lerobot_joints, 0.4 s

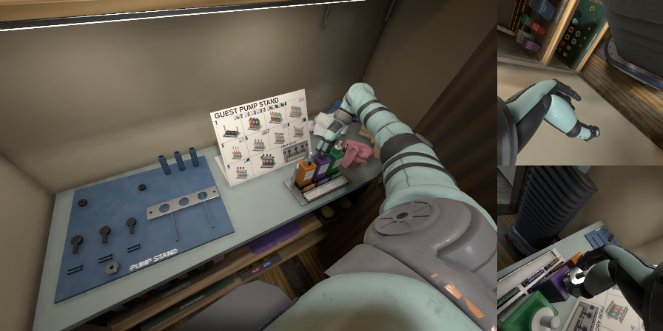R joints 32 66 -12 42 148 -137 -67, 377 -564 985, 0 0 -100, -8 100 0, 28, tips 12 19 105, 20 59 105, 6 59 105. L joints -38 8 -3 86 10 -45 1, 24 325 611, -48 23 -85, -86 5 50, 39, tips 13 -4 104, 12 -75 105, 6 -36 62. Torso joints 353. Base. Head -31 46. Camera 76 -43 1483, 57 -36 -74, -52 -85 2
{"right_j1.pos": 32.4, "right_j2.pos": 65.8, "right_j3.pos": -12.5, "right_j4.pos": 42.1, "right_j5.pos": 147.8, "right_j6.pos": -137.4, "right_j7.pos": -67.1, "right_grip.pos": 35, "right_thumb_x.pos": 11.9, "right_thumb_y.pos": 18.7, "right_thumb_z.pos": 104.6, "right_index_x.pos": 20.0, "right_index_y.pos": 59.2, "right_index_z.pos": 105.2, "right_middle_x.pos": 5.5, "right_middle_y.pos": 59.4, "right_middle_z.pos": 105.2, "left_j1.pos": -38.0, "left_j2.pos": 7.6, "left_j3.pos": -3.4, "left_j4.pos": 85.7, "left_j5.pos": 9.9, "left_j6.pos": -44.7, "left_j7.pos": 0.8, "left_grip.pos": 48, "left_thumb_x.pos": 13.1, "left_thumb_y.pos": -4.0, "left_thumb_z.pos": 104.1, "left_index_x.pos": 12.3, "left_index_y.pos": -75.1, "left_index_z.pos": 105.2, "left_middle_x.pos": 5.5, "left_middle_y.pos": -36.3, "left_middle_z.pos": 62.1, "t1.pos": 352.6, "forward.pos": 0.0, "left.pos": 0.0, "turn_left.pos": 0.0, "pan.pos": -31.4, "tilt.pos": 46.0}

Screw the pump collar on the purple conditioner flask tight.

{"right_j1.pos": 6.3, "right_j2.pos": 70.1, "right_j3.pos": 3.9, "right_j4.pos": 67.9, "right_j5.pos": 132.5, "right_j6.pos": -94.5, "right_j7.pos": -46.6, "right_grip.pos": 14, "right_thumb_x.pos": 13.9, "right_thumb_y.pos": 35.6, "right_thumb_z.pos": 100.2, "right_index_x.pos": 19.0, "right_index_y.pos": 49.3, "right_index_z.pos": 103.3, "right_middle_x.pos": 4.6, "right_middle_y.pos": 50.4, "right_middle_z.pos": 102.3, "left_j1.pos": -38.1, "left_j2.pos": 7.7, "left_j3.pos": -3.4, "left_j4.pos": 85.9, "left_j5.pos": 10.1, "left_j6.pos": -44.8, "left_j7.pos": 0.8, "left_grip.pos": 49, "left_thumb_x.pos": 13.0, "left_thumb_y.pos": -4.1, "left_thumb_z.pos": 104.1, "left_index_x.pos": 12.3, "left_index_y.pos": -75.2, "left_index_z.pos": 105.2, "left_middle_x.pos": 5.5, "left_middle_y.pos": -36.3, "left_middle_z.pos": 62.1, "t1.pos": 351.8, "forward.pos": 0.0, "left.pos": 0.0, "turn_left.pos": 0.0, "pan.pos": -31.3, "tilt.pos": 46.0}
